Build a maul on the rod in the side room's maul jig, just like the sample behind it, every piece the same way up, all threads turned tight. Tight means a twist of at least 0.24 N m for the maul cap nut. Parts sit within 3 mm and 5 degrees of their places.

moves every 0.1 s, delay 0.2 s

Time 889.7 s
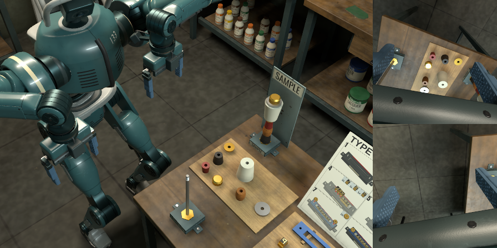C550 R431716392500600500566500575110e356664400 L484711461501600499566500575110e520669525

B506476506
B506478505
B506480505
B505483504
B503486503
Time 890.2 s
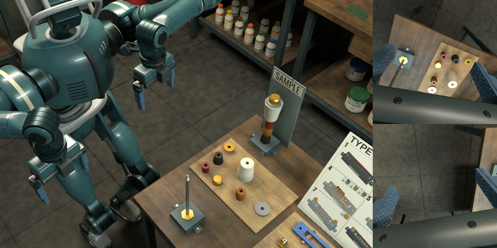C550 R427716380500600500564500577110e353664387 L479711450501600499564500577110e513669516

B502489503
B502492502
B502495501
hold
hold
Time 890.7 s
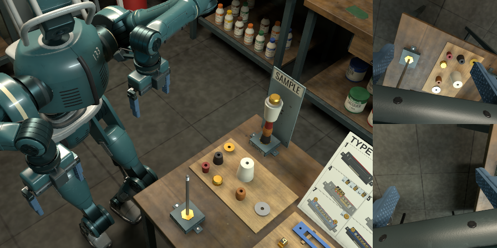C550 R426716374500600500563500578110e351664381 L477711445501600499563500577110e511669512

hold
L504504501499498500500
L509509502498496501500
L516516504496490502500
L521523505494484504460
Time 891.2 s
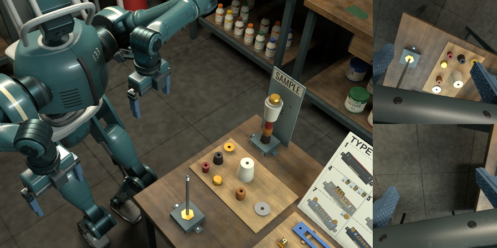C550 R426716374500600500563500578110e351664381 L478713445501600498562501579110e512670513

L525528506492478506460
L528531506490474508460
L528531506489472509460
L527531506490472510464e508526540
L527532506491472512500e504525539
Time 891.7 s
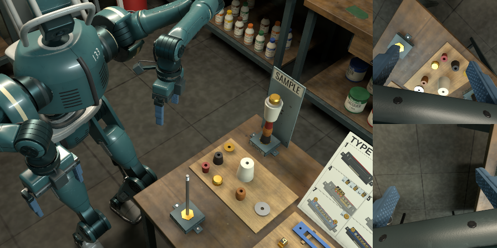C550 R426716374500600500563500578110e351664381 L491727448493598483528518594087e520683531

L527531505491473513500e502527537
L527531505491473514500e500528535
L527531506492474516500e497526532
L526532506493475517500
L527532505493475518500
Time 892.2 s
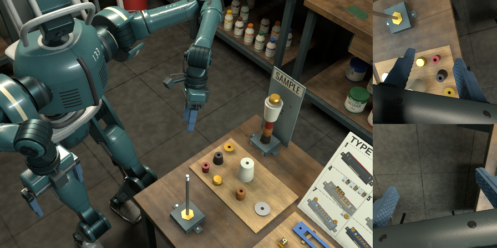C550 R426715374500600500563500578110e351664381 L506744452485591460471534589055e520697551

L527531504493476519500
L526531505494476520500
L526532504494477521500
L525532503494479521500
L522531503495482520500
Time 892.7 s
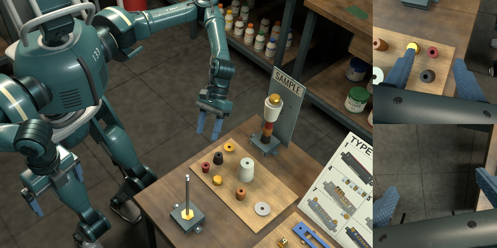C550 R426716374500600500563500578110e351664381 L521762455477577441424524561055e517709561

L518528502497485517500
L512520500498490512500
L506512499498494507500
L502505499
hold
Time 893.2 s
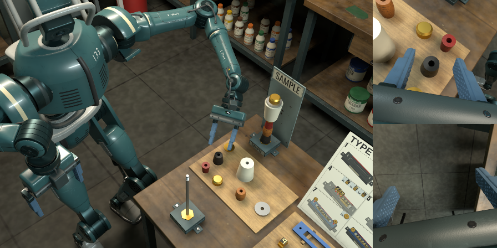C550 R426716374500600500563500578110e351664381 L530776456473565429407501536055e517716561

L500500500
hold
L500501500
L499504499
L498510498
L498517497
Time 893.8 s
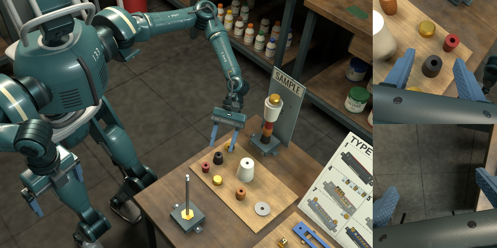C550 R426716374500600500563500578110e351664381 L530778456474564428406501535055e517717561

L497521496e503505492
L497521495
L499518495
L498513497
L499507498
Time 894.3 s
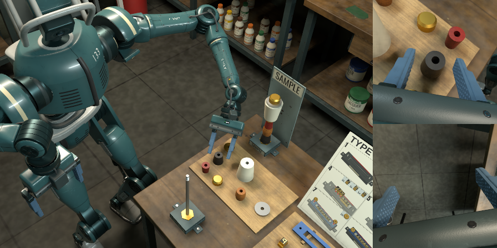C550 R426716374500600500563500578110e351664381 L529787454473564428406500535055e518721557

hold
hold
hold
L500500500501500500460
L500500500501500500460
L500500500500500500460
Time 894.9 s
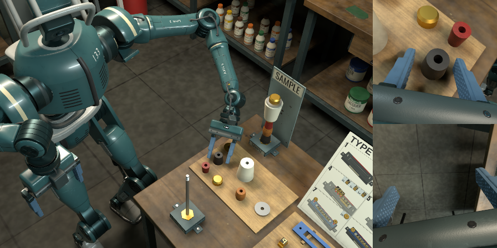C550 R426716374500600500563500578110e351664381 L528790453474564428406500535055e519721556

L500500500500500500460
L500500500500500500463
hold
L500497500
L499492500
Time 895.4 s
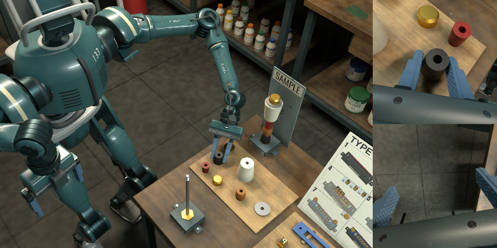C550 R426716374500600500563500578110e351664381 L528790453474565428406500535033e519721556

L498482497500501500500
L495469493500503500500
L491458486500505500500
L487453479501508500500
L483452472501509500500
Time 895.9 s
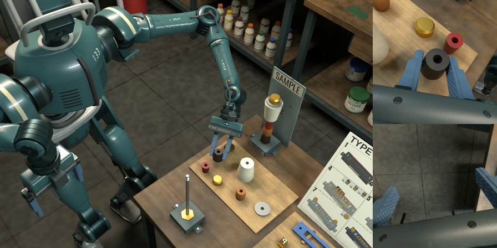C550 R426716374500600500563500578110e351664381 L527780451472565429407500538033e519716556

L481453466500510500500e510481471
L481456463500510500500e509482464
L482457460500510500500e507482461
L484457459500509500500
L486455460499509500500
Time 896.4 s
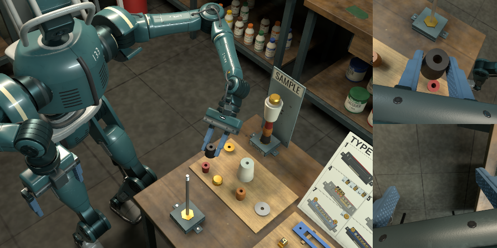C550 R426716374500600500563500578110e351664381 L518754433460565436415500553033e524707539

L489458463499509501500
L492461467499508501500
L494469474499506500500
L496480482499504500500
L498490491
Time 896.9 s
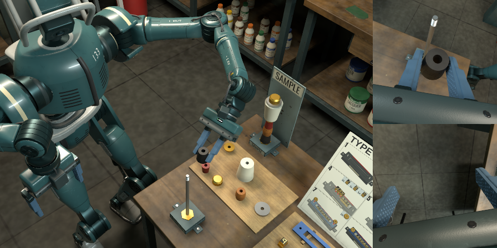C550 R426716374500600500563500578110e351664381 L511732413449565443425499566033e523699517

hold
hold
L500500500
hold
L498501498
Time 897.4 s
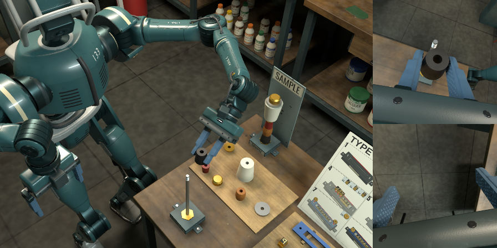C550 R426716374500600500563500578110e351664381 L511728409448564444427500568033e522698514

L496501495
L491502490
L485503484
L482504481e496498484
L484505483e496498485
